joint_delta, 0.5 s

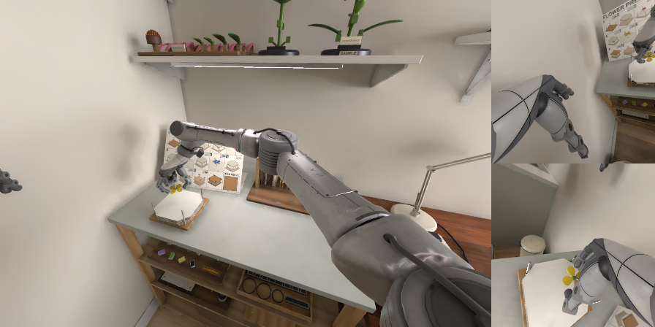R joints 86 32 -72 58 122 -69 -51, 746 -38 113, -8 0 -100, 1 100 0, 32, tips 14 17 124, 16 83 124, 7 48 69, -11 45 62. L joints 96 85 -74 104 -93 72 -137, 602 301 305, 0 0 -100, -100 0 0, 104, tips 9 10 133, 25 -112 135, 6 -113 135, -11 -113 131. Torso joints 682. Base. Head -27 30. Camera 138 -38 555, 77 -39 -51, -45 -89 0

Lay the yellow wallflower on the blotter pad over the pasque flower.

R499490502489493498493485t499505499i501496499m500500500r500500501 L498500499501498497501500 T503 B500500500
